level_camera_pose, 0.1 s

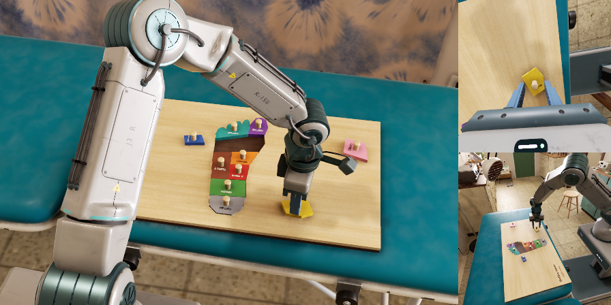R 127 958 732, 0 100 0, -30 0 -95, 40. Camera 1733, -1 74 67, 100 1 0
R532739433500600500470500405040

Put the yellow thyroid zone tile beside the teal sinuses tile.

R532741433
